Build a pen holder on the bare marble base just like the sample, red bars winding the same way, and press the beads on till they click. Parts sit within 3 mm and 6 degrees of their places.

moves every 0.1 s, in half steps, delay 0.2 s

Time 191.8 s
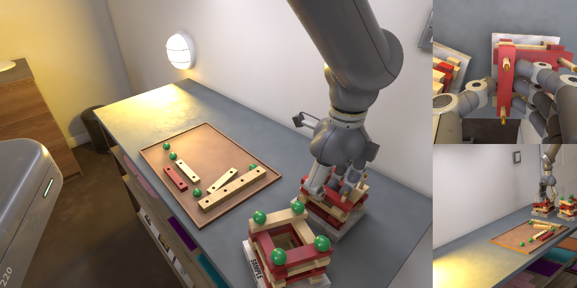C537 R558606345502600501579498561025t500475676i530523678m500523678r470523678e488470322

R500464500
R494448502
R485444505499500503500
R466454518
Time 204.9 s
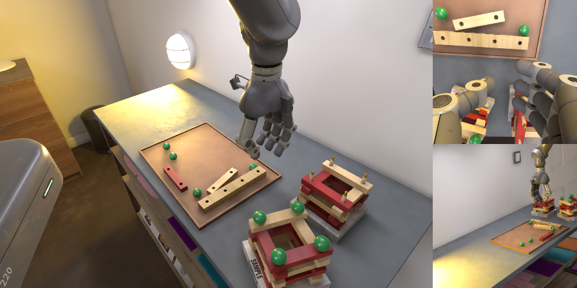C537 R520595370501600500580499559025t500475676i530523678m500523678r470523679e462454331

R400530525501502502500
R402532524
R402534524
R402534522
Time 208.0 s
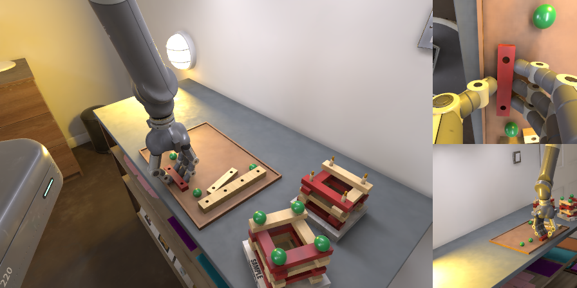C537 R465627383500600500581500559019t500477676i530519679m500520678r470519679e445465354

Rt500510496i500494497m500496498r500494497
Rt500513495i500493498m500494498r500493498
Ri500493498m500495498r500493498
R500490500
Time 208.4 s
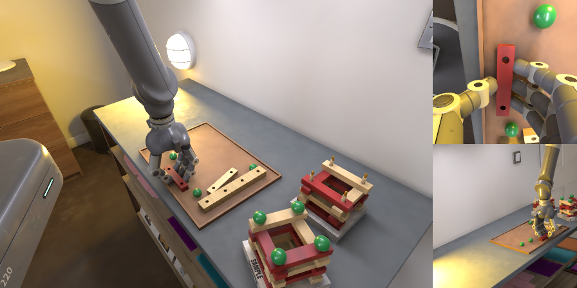C537 R465627383500600500581500559018t500478676i530519678m500519678r470519678e445465354

R500472500
R508456497501506502500
R519448493501514502500
R540446486499522503500
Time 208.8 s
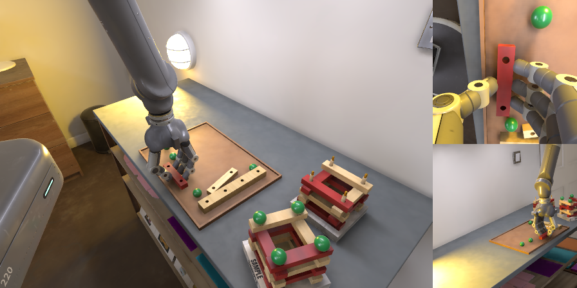C537 R465621383500600500582500557018t500478676i530519678m500519678r470519678e444461351

R562446476497528503500
R579450470498534505500
R590456466498536505500e525484470
R596460464498536505500
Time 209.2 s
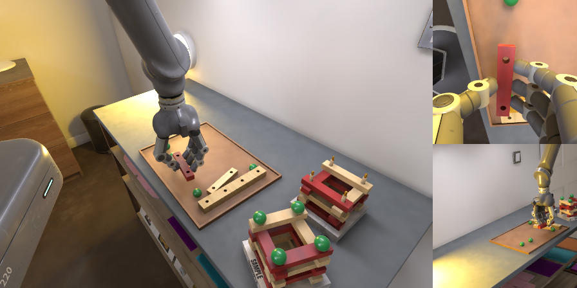C537 R478610379497600499592503539018t500478676i530519678m500519678r470519678e447454342

R597464463498536505500
R599468463499538504500
R601470462499538504500
R599472463499536504500
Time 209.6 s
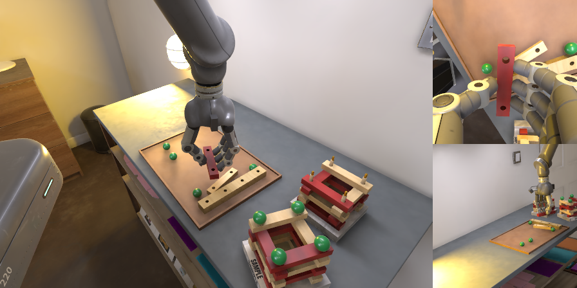C537 R499601370493600500599507511018t500478676i530519678m500519678r470519678e455453336

R599476463499536503500
R601478460499536503500
R601478460501538504500
R602482460501538504500
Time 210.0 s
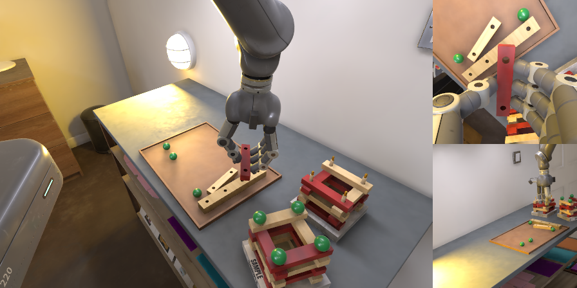C537 R521596362490600501598510483018t500478676i530519678m500519678r470519678e464456333

R603484461501536504500
R601486462503536503500
R601486462503536503500
R602488460503536503500
